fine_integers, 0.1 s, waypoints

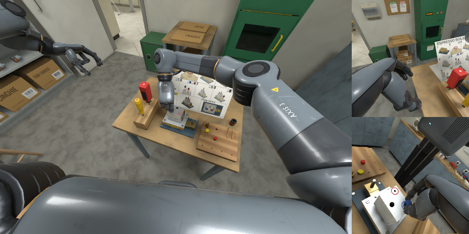R 481 69 974, 0 -1 -100, -99 -10 0, 3, tips 17 33 123, 25 59 125, 6 45 63, -14 42 56. L 577 433 1113, -10 -49 -87, -98 21 0, 61, tips 17 -8 124, 27 -85 125, 6 -86 124, -13 -40 67. Base. Head 5 56. Camera 121 7 1434, 56 5 -83, 9 -100 0
48102,6877,97381,23246,-20993,55,259,1690,3282,12340,2458,5910,12494,560,4472,6324,-1352,4237,5642,57717,43333,111343,16997,-20967,4592,6074,1670,-820,12352,2703,-8505,12506,560,-8583,12411,-1309,-4010,6659,0,0,0,928,9774

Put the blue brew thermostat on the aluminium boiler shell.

48108,7010,97763,23331,-20926,-76,61,1600,3272,12339,2458,6008,12494,560,4476,6405,-1339,4241,5634,57685,43343,111370,17126,-20938,4576,6180,1679,-818,12349,2691,-8518,12507,560,-8585,12406,-1337,-4087,6590,-1,0,0,1013,9677
